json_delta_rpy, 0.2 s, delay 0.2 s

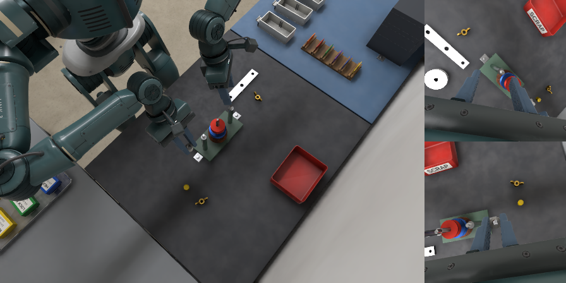R 448 -120 131, 49 0 -87, -1 -100 0, 18. L 434 61 155, 33 0 -95, 52 -83 18, 52. Base. Camera 677 -271 864, -24 26 -94, 76 65 -2

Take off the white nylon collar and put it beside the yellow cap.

{"right": {"position": {"x": -1.0, "y": -22.3, "z": -25.0}, "grip": 0.08}, "left": {"position": {"x": 6.3, "y": -21.6, "z": -0.3}, "rotation": {"roll": 4.7, "pitch": -2.9, "yaw": -9.1}}}
